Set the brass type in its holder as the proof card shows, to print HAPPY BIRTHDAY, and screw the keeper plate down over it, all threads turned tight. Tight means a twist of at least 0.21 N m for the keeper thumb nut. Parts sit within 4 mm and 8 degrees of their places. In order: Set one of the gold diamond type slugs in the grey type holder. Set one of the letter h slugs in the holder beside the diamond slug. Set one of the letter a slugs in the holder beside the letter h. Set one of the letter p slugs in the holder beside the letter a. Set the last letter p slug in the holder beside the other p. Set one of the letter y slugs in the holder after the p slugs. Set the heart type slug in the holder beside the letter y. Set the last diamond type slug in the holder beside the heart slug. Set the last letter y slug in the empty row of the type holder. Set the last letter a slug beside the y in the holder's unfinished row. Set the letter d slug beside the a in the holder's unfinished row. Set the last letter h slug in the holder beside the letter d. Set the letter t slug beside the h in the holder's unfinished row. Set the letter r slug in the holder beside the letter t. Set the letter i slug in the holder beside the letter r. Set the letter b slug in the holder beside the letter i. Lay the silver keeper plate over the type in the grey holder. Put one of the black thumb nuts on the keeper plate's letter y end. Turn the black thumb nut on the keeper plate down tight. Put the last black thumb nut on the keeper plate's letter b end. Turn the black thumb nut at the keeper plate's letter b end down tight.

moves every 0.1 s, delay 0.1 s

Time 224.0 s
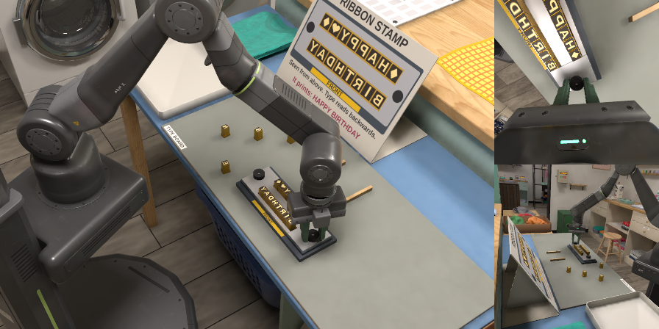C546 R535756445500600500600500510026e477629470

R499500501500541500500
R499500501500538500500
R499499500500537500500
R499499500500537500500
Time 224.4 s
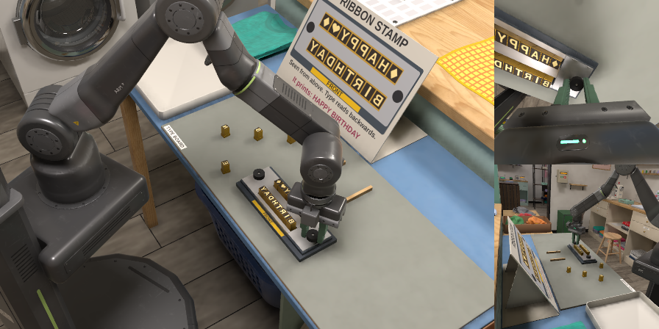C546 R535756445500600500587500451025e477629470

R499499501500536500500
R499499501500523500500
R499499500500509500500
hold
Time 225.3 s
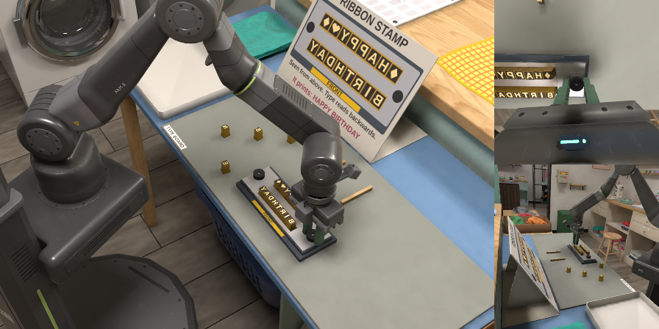C546 R535756445500600500561500421037e477629470

hold
hold
R499497501
R499491501
R499480500
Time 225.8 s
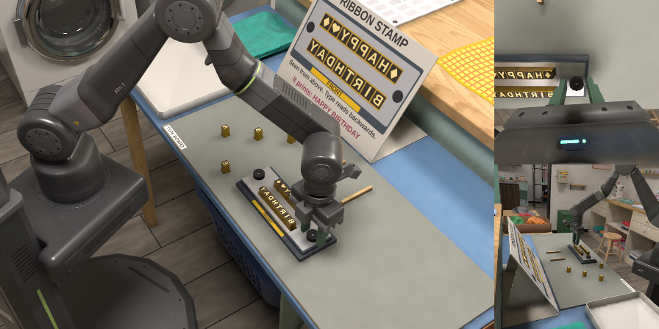C546 R535755445500600500560500420038e477629470

R498466500
R494457497500500500522
R488454493
R482460489
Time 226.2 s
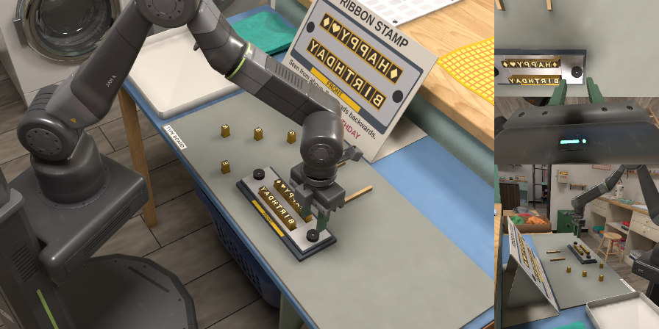C546 R533740444500600500561500420039e470622471

R477469487
R479480488
R486491492
R493498497
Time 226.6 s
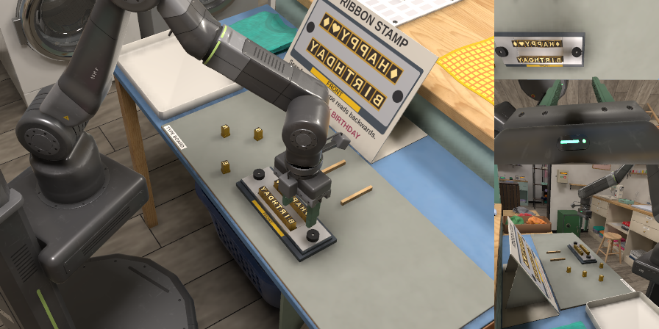C546 R525729439500600500560500420060e458614469

hold
hold
hold
hold
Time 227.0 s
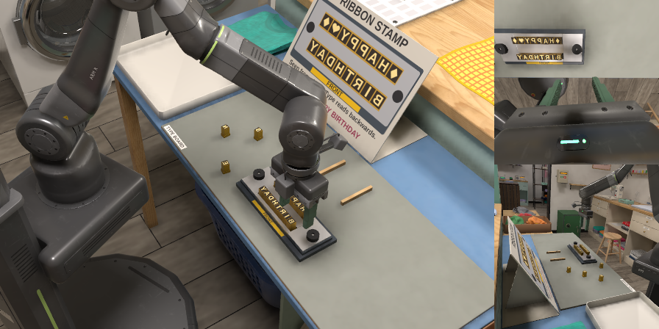C546 R524729438500600500561500420060e457613469

hold
hold
hold
hold
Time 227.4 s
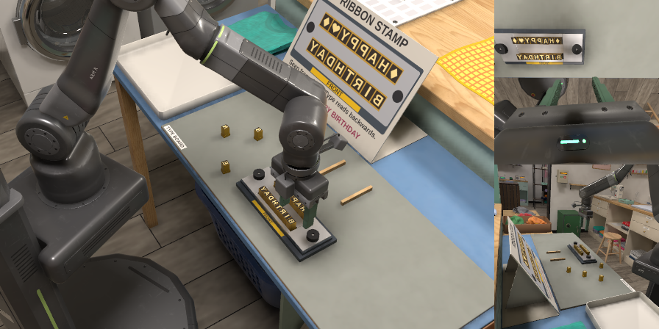C546 R524729438500600500561500420060e457613469

hold
hold
hold
hold
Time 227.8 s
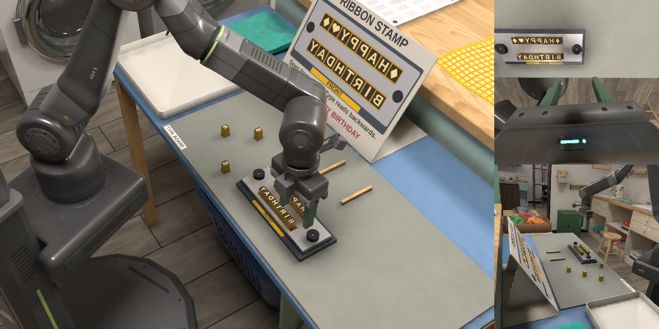C546 R524729438500600500561500420060e457613469

done
